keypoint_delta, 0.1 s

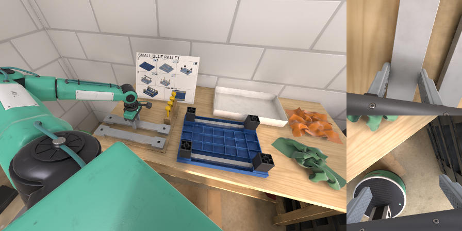R 605 379 75, 0 100 0, 78 0 -63, 110. L -209 590 511, 0 100 0, -25 0 -97, 44. Base. Head 39 46. Camera 1424, 0 72 70, 100 0 0

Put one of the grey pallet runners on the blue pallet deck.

R500500499 L506457499503501511498501491
